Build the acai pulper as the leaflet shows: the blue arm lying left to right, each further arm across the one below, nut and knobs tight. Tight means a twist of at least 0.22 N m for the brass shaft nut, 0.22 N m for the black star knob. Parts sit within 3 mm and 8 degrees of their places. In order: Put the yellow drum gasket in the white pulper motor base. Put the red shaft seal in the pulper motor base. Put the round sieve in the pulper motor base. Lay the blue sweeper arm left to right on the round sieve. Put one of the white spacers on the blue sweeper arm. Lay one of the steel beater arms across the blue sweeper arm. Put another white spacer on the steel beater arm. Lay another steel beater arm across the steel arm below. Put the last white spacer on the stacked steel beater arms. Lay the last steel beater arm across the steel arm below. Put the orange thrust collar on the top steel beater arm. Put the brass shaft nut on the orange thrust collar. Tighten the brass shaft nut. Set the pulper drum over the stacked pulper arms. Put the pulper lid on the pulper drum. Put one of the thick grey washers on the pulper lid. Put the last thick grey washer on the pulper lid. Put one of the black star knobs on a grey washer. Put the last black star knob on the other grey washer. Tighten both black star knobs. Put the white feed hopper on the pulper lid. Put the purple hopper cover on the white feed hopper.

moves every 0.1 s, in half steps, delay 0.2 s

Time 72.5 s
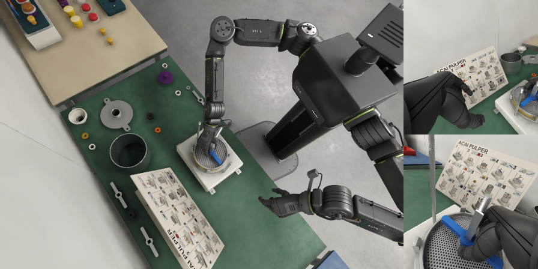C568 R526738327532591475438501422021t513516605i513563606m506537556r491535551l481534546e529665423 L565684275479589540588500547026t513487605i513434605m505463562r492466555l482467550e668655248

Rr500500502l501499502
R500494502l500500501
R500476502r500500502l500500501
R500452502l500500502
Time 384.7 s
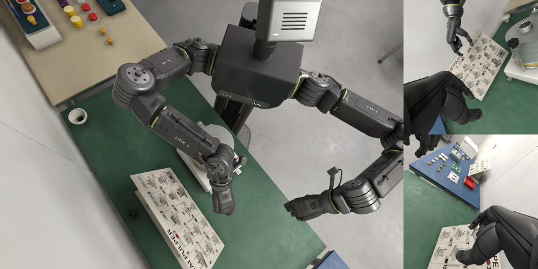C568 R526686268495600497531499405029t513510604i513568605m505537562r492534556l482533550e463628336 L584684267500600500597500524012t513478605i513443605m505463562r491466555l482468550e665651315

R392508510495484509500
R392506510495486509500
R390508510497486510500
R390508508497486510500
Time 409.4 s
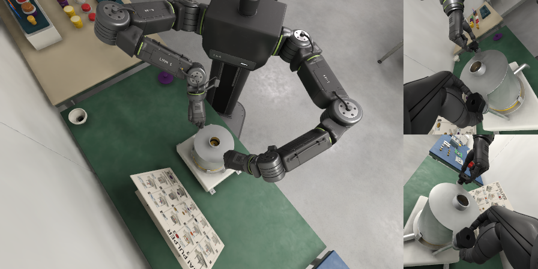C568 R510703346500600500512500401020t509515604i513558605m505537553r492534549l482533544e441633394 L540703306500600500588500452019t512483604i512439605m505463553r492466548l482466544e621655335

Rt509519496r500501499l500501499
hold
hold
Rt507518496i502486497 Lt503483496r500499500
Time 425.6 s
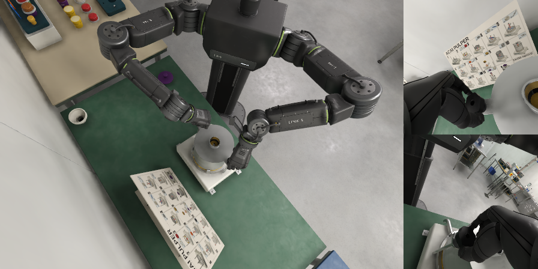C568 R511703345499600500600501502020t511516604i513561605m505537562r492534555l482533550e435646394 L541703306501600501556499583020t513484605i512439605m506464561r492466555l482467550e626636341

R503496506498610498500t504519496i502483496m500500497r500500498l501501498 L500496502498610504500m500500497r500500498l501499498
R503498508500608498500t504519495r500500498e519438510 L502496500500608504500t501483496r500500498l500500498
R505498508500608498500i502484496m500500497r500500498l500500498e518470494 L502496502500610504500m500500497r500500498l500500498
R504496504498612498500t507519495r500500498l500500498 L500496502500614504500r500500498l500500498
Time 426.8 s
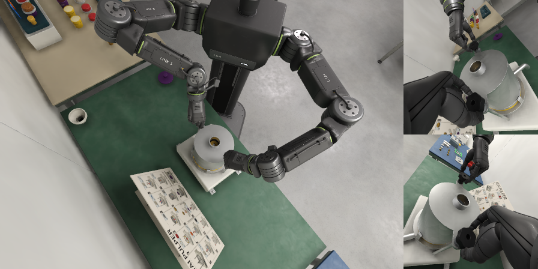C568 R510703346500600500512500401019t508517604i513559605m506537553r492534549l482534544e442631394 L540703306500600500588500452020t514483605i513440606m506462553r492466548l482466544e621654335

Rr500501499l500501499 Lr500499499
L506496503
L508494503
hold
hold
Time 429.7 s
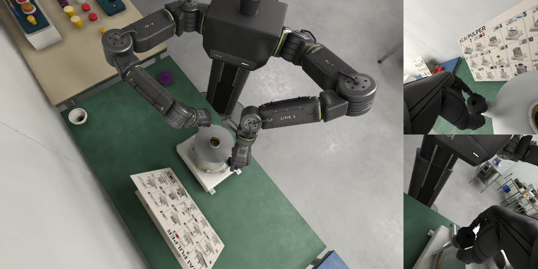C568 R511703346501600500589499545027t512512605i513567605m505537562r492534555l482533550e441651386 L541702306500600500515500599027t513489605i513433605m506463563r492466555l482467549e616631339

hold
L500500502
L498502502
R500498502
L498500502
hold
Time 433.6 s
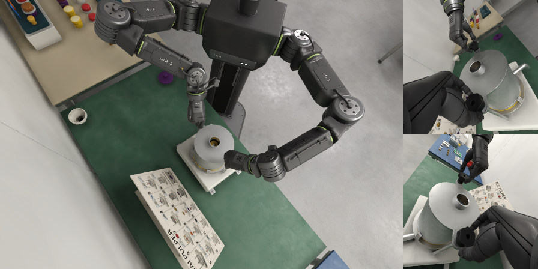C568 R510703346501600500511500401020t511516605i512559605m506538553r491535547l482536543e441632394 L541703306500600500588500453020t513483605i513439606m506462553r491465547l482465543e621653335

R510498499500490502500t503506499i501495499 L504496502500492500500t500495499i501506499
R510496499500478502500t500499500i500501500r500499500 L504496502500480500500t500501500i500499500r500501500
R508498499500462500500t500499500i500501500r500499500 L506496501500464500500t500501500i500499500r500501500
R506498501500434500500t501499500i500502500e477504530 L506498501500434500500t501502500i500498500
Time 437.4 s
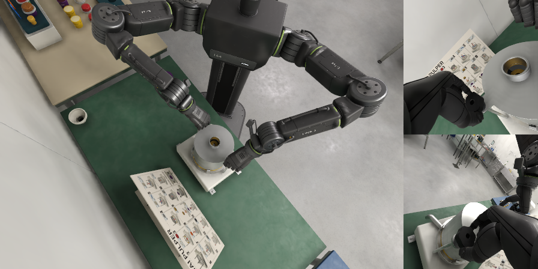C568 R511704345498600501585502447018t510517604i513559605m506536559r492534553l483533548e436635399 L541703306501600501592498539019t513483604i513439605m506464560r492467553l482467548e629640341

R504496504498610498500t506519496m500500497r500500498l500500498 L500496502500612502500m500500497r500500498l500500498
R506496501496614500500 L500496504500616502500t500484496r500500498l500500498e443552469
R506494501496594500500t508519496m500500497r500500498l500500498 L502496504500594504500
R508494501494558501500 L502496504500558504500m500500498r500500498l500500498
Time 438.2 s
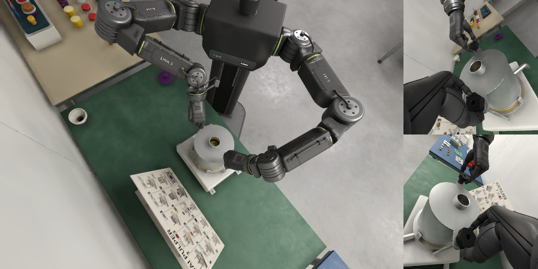C568 R510703346500600500511500401019t509516604i513559605m506537554r492534549l482533544e442631394 L540703306500600500588500452020t514484604i513440605m506464554r492467549l482467544e621653335

hold
Rt510520495r500501499l500501499
L506494503r500499499l500499500
R508496499500500500500 L508494503
hold
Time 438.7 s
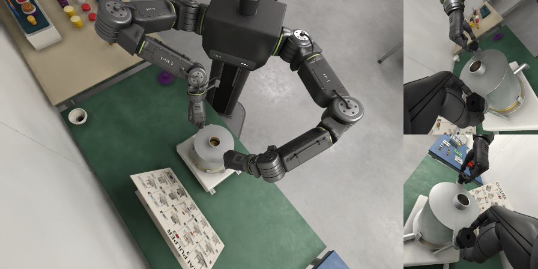C568 R510704346500600500511500401019t509516604i513559605m506537553r492535548l482534543e442631394 L540703306500600500588500452020t514484604i513440605m506463553r492466548l482466543e621653335

Rt510520495r499501499l500501500
Lr499499499
hold
hold
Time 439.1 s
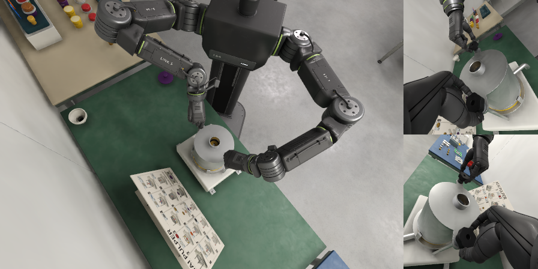C568 R510704346500600500511500401020t510516604i513559605m506537553r491536547l481535543e442631394 L540703306500600500588500452020t513484604i513439605m506463553r492465547l482465543e621653335

R506498501
hold
hold
hold
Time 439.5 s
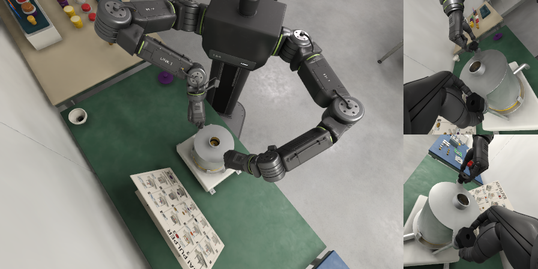C568 R510704346500600500511500401020t511516604i513559605m506537553r491536547l481535543e442631394 L541703306500600500588500452020t513483604i513439606m506463553r491464547l482465543e621653335

Ri501486496 Li502517495
R510496501500496500500t504509499i500493499 L506494501500496500500t500492499i501509499
R510496501500490500500t499500500i501500500 L508494501500490500500t500501500i501500500
R510496501500478500500t500499500i501501500 L506496501500478500500i500499500
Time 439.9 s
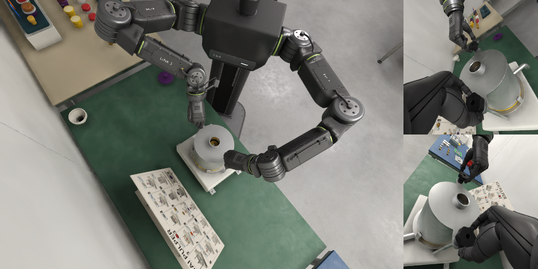C568 R510704346500600500512500401020t512516604i512559605m506537553r491536547l481535543e442631394 L541703306500600500588500453020t513483604i512439606m506463553r491464547l482465543e621653335

R508496501500462502500t501499500i501501500 L506496501500464500500t500502500i500499500
R504498502500436502500t501499500i500501500e478504528 L504498502500436500500t500503500i500500499
R500500502500410500500t501498500i500503500 L502500502500410500500t500504500i500499500e544462524
R500500500500394498500t501497500i500505500m500499504r500500501l500500502e476510528 L500500502500394500500i500499500
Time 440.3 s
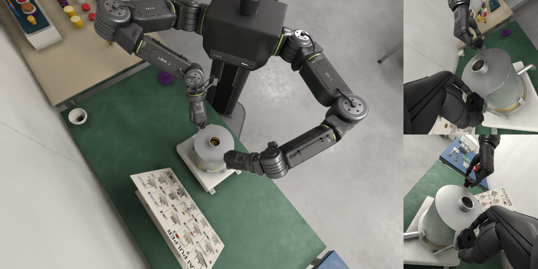C568 R511703346499600501532501405024t511513605i513561605m506537553r491536547l481535543e440631397 L542703306500600500596500471024t513485604i512434606m506463553r491464547l481465543e625652336

R500496498498390498500t501498500m500499506r500498505l501498504e469552513 L500498502500390502500i500499500
R500496498498390496500t501500500m500499507r500499504l501497504 L500498504500388502500e504426522
R500498500500386496500m500500505r501498504l501498504 L500498504500386502500e491444513
R500498502502382496500m500500503r500499504l500500502 L498498504500384502500i500501500
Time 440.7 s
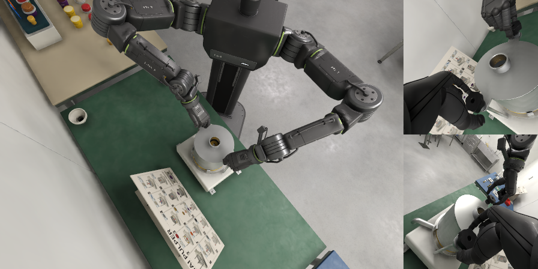C568 R511703346498600500581502442028t512511605i513566605m506536558r491534550l482534546e435637400 L542703306501600500594499534028t513488604i513433606m506463553r491464547l481465543e630641341

R502498502502380496500m500500502r500499504l500500502 L498496502498382502500m500501504r500500502l500501502
R502498502502380496500r500500503 L500496500496382500500m500501506r500501503
R502498504502382498500l500500501e548534431 L500496500496384500500m500501506r500502506l501502504e422476481
R502498504500412498500l500500501 L500498502498412500500m500500505l500501503
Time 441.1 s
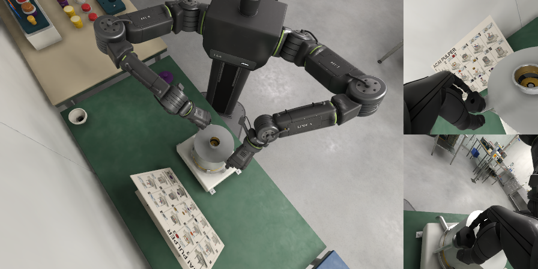C568 R511703346499600500600501507027t512512605i513566605m506536562r492533555l482533549e436650393 L542703306500600501551499586027t513488604i513433606m506464556r491465548l481465544e625635341

R502498504500450500500 L500496502498450500500m500500504r500500503l500500503
Lr500499503l500500502
L500498504r500500502
L500500502500498498500
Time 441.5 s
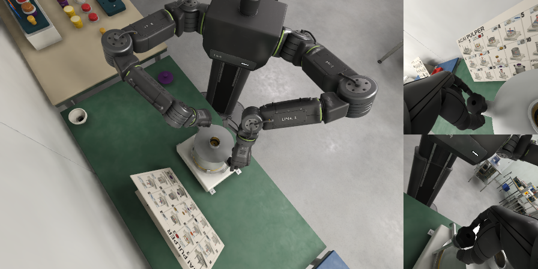C568 R511703346500600500590500545027t512512605i513566605m506536562r492534555l482533550e441652386 L541703306499600500515500599027t513488604i513433606m506464562r491466553l481466548e617632339

R500498502500500500500 L500500502r500500501l501500501
hold
R500500502500502500500t501505500i500496500 L500498502500502500500t500496500i500505500l501501501
R500500502500508500500i500495500 L500498502500508500500t500495500
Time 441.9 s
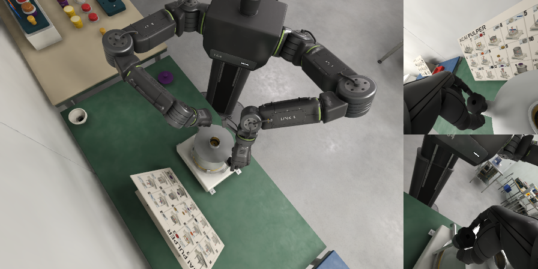C568 R511703346500600500589500545027t512512605i513566605m506536562r492534555l482533550e441652386 L541703306500600500514500599027t513488604i513433606m506464562r491466555l482467549e616632339

R500500502500516500500t500505500i500495500 L500498502500516500500i500506500
R500498502500528500500t500501500i500495500 L500498502500528500500t500496500i500506500
R500498502500546500500t500504499e480486526 L500498502500546500500i501506499
R500498502500572500500t501511498i501489498m500500498r500500498l501500499 L502500504500574500500t500490498i501511497m500500498r500500498l500499499e549516512
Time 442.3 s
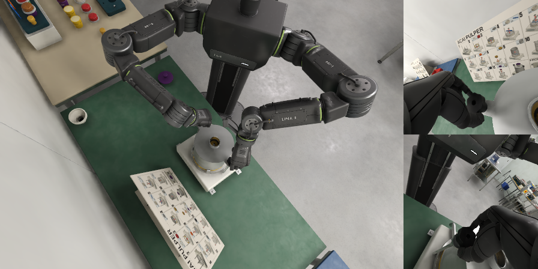C568 R511703346500600500593500537021t512515605i513562605m506536562r492534555l482533550e440652387 L541703306500600500522500597021t513485604i512438606m506464562r491466555l482468550e618633339

R500500502498596500500t502518496i502483496m500500497l501500498 L502500504500596500500t500485497i502517496m500500497l501500498
R500498504498610500500t502518496i502483495r500500497 L502500504500612502500t500483496i503519495r500500498
R500498504498614500500t502519496i502482495m500500497l501500498e486430549 L502498504500614502500m500500497r500500498l501500498
R502498504498612500500t503519496m500500497r500500498l500500498 L502498502498612502500m500500497r500500498l500500498
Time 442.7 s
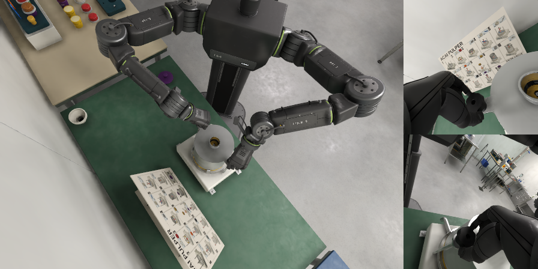C568 R511703346499600500599501488019t512517604i513560605m506536559r492534553l482533548e435646395 L541703306501600501567498575018t514482604i512438605m506464559r491466553l483467548e627636341

R502498504500610500500r500500498e514424521 L502498502498610504500t500487497r500500498l500500498
R503498506500610498500t503520495m500500497r500500498l500500498 L502498502500612504500m500500497r500500498l500500498
R504498504500614498500 L502498502502614504500
R504496502496618498500m500500497r500500498l500501498 L502498504502618502500m500500497r500500498l500499498e453556470
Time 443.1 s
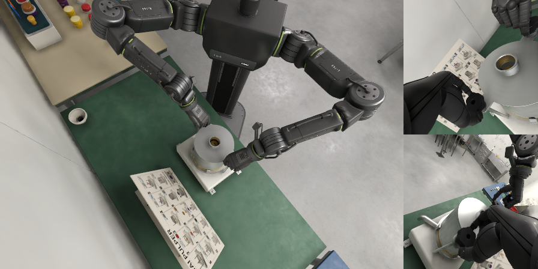C568 R511703346498600501577502436019t511516604i513560605m506536557r492533551l482533546e435635400 L541703306501600500596499526018t513481604i513438606m506464557r491466551l482467546e630641341

R504496500496610500500 L503498506502610504500
R506496499496576500500t506519496m500501498r500501498l500501498 L505498506502578504500
R506496499496540500500 Lm500499499r500499498l500499499
L504498504500514500500
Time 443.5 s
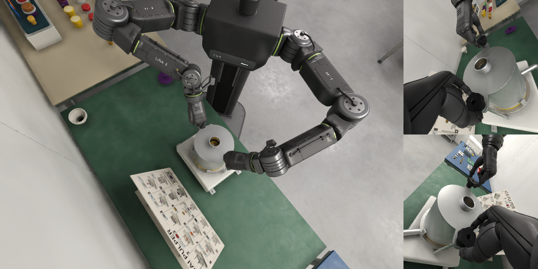C568 R511703346500600501522501403019t510516604i513560605m506536554r492533549l482534544e439632396 L541703306500600500593500462018t512482604i513438606m506464553r492466549l482466544e624652336

hold
Rt507521495i502485496m500501500r499501499l500501499 Lt503486497i502520494m500499500r500499499l500499499
R504498502
hold
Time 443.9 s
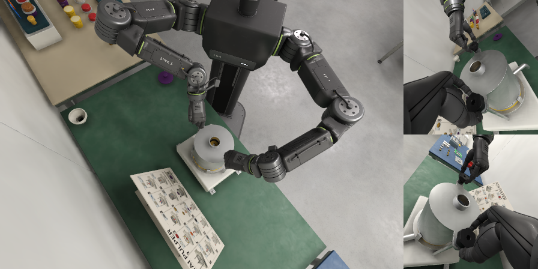C568 R511703346500600500512500401020t510515605i513559605m506537553r492534548l482534543e441632394 L541703306499600500588501452019t512482604i513438606m506463553r492465548l482465543e621653335

hold
hold
hold
R506498501500496500500t504511498i501491498r500501500 L506498503500494500500t501492499i501511498
R508498499500490500500t500501500i500499500r500501500 L506498503500490500500t500499500i500501500
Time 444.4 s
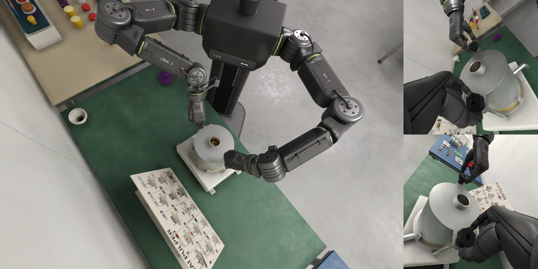C568 R510703346500600500512500401020t511516604i513559605m506538553r491535547l482535542e441632394 L541703306500600500588500452019t512482604i512438605m506462553r492465547l482465543e621653335

R508498499500480502500t500499500i500501500r500499500 L506498503500478500500t500501500i500499500
R506498499502464502500t500499500i500502500r500499500 L506498501500462500500t501502500i500499500
R504500502502436502500t501499500i500503500e476504528 L504498502500434500500t501502500i500499500
R500500502502410500500t501499500i500503500 L502498500500408500500t500503500i500499500
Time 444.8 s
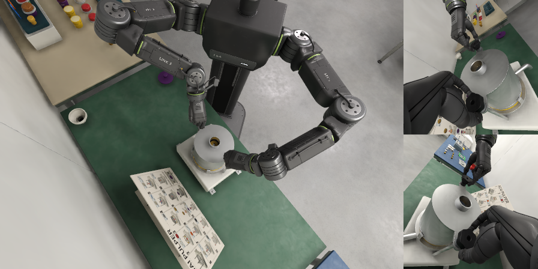C568 R511703346500600500519500402024t510513605i512560605m506538553r491535547l482535542e441632394 L541703306500600500591500459022t511483604i512435606m506462553r492465547l482465543e622653335

R498500502500394498500t501498500i500505500m500499503r500500502l500500502 L500498502500394500500t500503500i500499500e537442527
R498496498500392498500t501498500m500500505r500499503l500499503e477532514 L500498502500390502500t500503500
R500496498498390496500t501500500m500500505r500501504l501498505 L500498504500388502500e504424522
R500498500500386496500t501501500m500500505r500499505l500499503 L501498506500386502500e493446513
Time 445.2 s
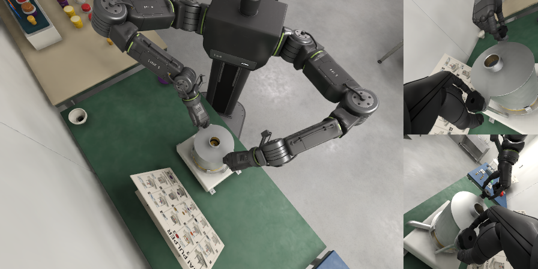C568 R511704346499600501565502424027t511511605i512565605m506537554r491535548l482535543e437632399 L542703306501600500600499510026t512486604i512433606m506462553r492465547l482465543e629648339

R500498502502382496500t501501500m500499504l501498503 L498498504500384502500i500501500m500501504r500502502l500501501
R502498502502380496500m500499504r500499504l500499502 L496496502498382502500m500501505r500502503l501502502
R504498502502380496500r500500502l501499502 L498496500498382500500
R502498504502382498500e548534431 L498496500496384500500t501500500m500500504r500500504l501501504e422476481
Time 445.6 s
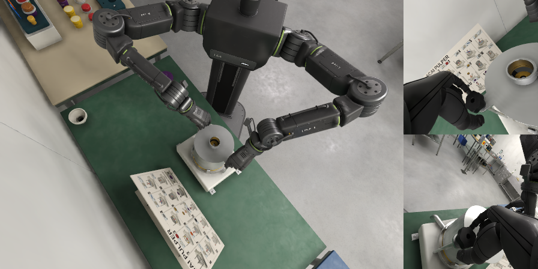C568 R511703346498600500598502481028t512512605i512566605m506537560r492534553l482533548e434643397 L542703307501600502572498570027t512488604i512433606m506463555r492466548l481465543e629638342

R502498504502412498500l500500501 L500496502496412500500m500500504r500500503
R502498504500450500500 L500496502496450498500
Lm499500503r500500502
Ll500500501
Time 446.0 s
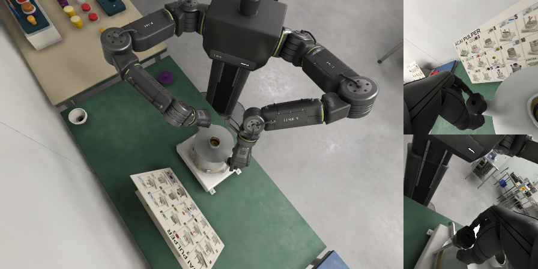C568 R511703346500600500590500543027t512512605i512566605m506537562r492534555l482532549e441651386 L541703306499600500517500599027t513488604i512433606m506463561r492466553l482467547e617633339

Lr500500502l500500501
R500498502500500500500 L500500502500500500500l500500501
R500498502500502500500t500505500i500496500 L500500502500502500500t500496500i500505499l500500502
R500500502500508500500i500495500 L500500502500508500500t500495500r500500501
R500500502500516500500t500505500i500495500 L500498502500516500500i500506500
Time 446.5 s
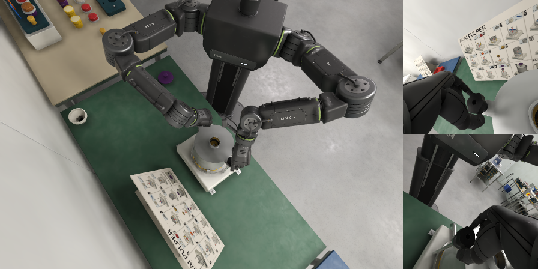C568 R511703346500600500589500545027t512512605i512566605m506537562r492534555l482532550e442651386 L541703306500600500515500599027t513488604i512434606m505463562r492467555l482467549e617633339

R500500502500528500500t500505500i500495500 L500498502500528500500t500501500i500504500
R500498502500546500500t501500500i500495500e480484526 L500498502500546500500i500504500
R500498502500572500500t502504499i501495499 L500500502500574500500t500494499i501505499
R500498504500596500500t502511498i501490498m500500498r500500498l501501499 L502500504500596500500t501487498i502510498m500500497r500500498l500500498e556516515
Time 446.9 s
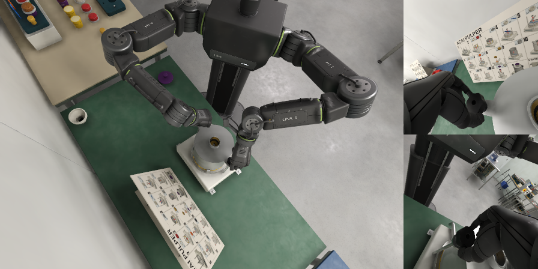C568 R511703346500600500594500535021t511516605i512562605m506537562r492534555l482532550e439650388 L541703306500600500526500597023t513486604i512438605m505463562r492467555l482467550e620634339

R498498504498612500500t503518496i502485496m500500497l501500498 L503498506500610502500t501484497i502514497
R500498504498614500500t503519496i502484496r500500497e486428549 L500498504500614502500i502516496r500500497l501500498
R500498504498610498500t504520495i502483495m500500497l501500498 L500498504500610502500t501486497i503519495m500500497l501500498
R503498506498606498500m500500497r500500498l501500498e520414522 L500498502500606502500i503520495r500500498
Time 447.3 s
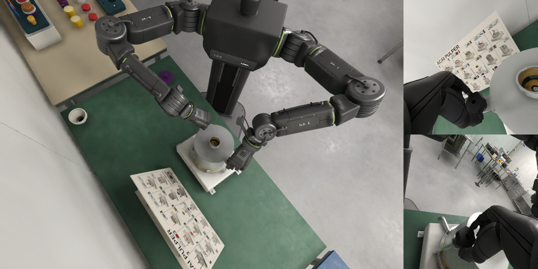C568 R511704345499600501599502488019t511516604i513560605m506537561r492534554l482533549e435645395 L542703306501600501567499575019t513482604i512437605m505463560r492467554l482467549e627636341

R503498508498606498500r500500498e521442508 L500496504500606504500i503519495m500500497r500500498l500500498
R505498508498608500500t504519496i502484496m500500497r500500498l500500498 L502496504500610504500m501500497r500500498l500500498
R506496503498612498500 L503496506502614504500
R506496501496612498500t506519496m500500498r500500498l500500498 L503498506502612502500m500500498r500500498l500500498
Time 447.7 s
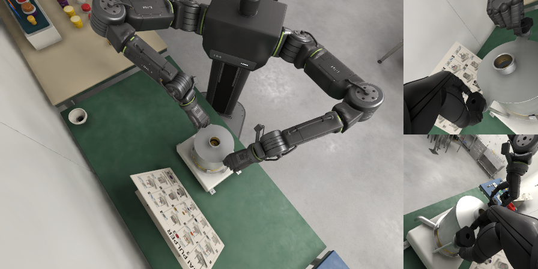C568 R511704346499600501572502431019t510517604i512559605m506537557r492534551l483533546e437632400 L541703306502600500598498520018t513481604i512438605m505463557r492467552l483467547e630644340

R506496501496584498500m500500498r500501498l500501498 L503496508502584502500e444528475
R508496501496546500500 Lm500499498r500499498l500499498
R508496501
Rt508520495m500501499r500501499l500501499
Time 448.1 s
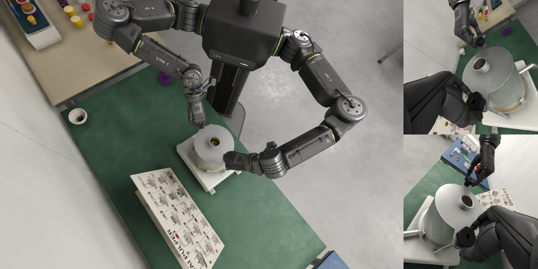C568 R510704346501600501519501402019t509516604i512559605m506537554r492534549l482533544e441631395 L541703306500600500591500459018t513481604i512438605m505463554r492467549l482467544e623653335

L507496505500502500500
Lt503486497r499499499l500499499
hold
Rr499501499l500501500
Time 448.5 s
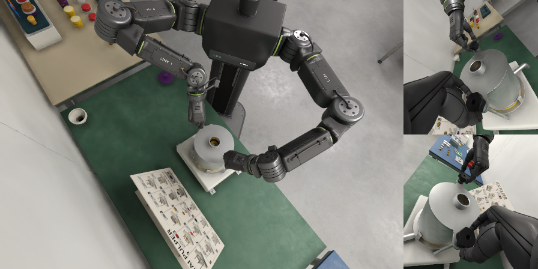C568 R510704346500600500512500401020t509516604i512559605m506538553r492535548l482534543e442631394 L541703306500600500588500452019t512482604i512438605m506462553r492466548l482466543e621653335

R504498502 L504498504500500500500
Lr500499499
hold
L506498503
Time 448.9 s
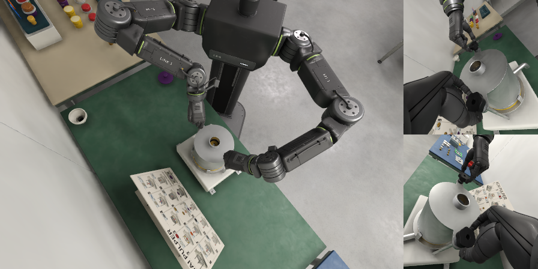C568 R510704346500600500512500401020t510516604i512559605m506538553r491536547l482535543e442631394 L541703306500600500588500452019t512482604i512438605m506462553r491465547l482465542e621653335

Rt507519496i502485496 Lt503487497i503518496
R508498501500498500500t503509499i501493499 L506498503500496500500t501494499i501509499
R510498501500494502500t499500500i500501500 L507498505502492500500t499500500i499500500
R510498501500484502500t500499500 L507498505502482500500t500501500i500499500
